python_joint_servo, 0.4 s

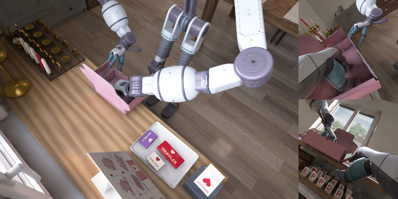R joints 39 51 -101 106 -80 -70 131, 451 -139 743, 75 25 -61, 60 13 79, 43, tips 61 39 150, 27 125 155, 9 79 154. L joints 77 45 -103 98 96 -34 -45, 548 82 782, -2 0 -100, -6 100 1, 28, tips 22 -33 152, 29 -81 153, 6 -83 153. Torso joints 552. Camera 956 563 1720, -44 -34 -83, -68 73 6
right.servo_j([0.676, 0.895, -1.763, 1.843, -1.394, -1.230, 2.291])
right.gripper.move(0.043)
right.move_thumb(0.061, 0.039, 0.150)
right.move_index(0.027, 0.125, 0.155)
right.move_middle(0.009, 0.079, 0.154)
left.servo_j([1.345, 0.780, -1.804, 1.712, 1.677, -0.588, -0.790])
left.gripper.move(0.028)
left.move_thumb(0.022, -0.033, 0.152)
left.move_index(0.029, -0.081, 0.153)
left.move_middle(0.006, -0.083, 0.153)
torso.move(0.552)

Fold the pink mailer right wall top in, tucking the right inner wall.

right.servo_j([0.663, 0.869, -1.718, 1.901, -1.296, -1.239, 2.285])
right.move_thumb(0.061, 0.038, 0.150)
right.move_index(0.036, 0.130, 0.153)
right.move_middle(0.009, 0.080, 0.154)
left.servo_j([1.322, 0.772, -1.805, 1.688, 1.686, -0.577, -0.823])
left.gripper.move(0.035)
left.move_thumb(0.021, -0.030, 0.153)
left.move_index(0.030, -0.086, 0.154)
left.move_middle(0.006, -0.087, 0.155)
torso.move(0.550)
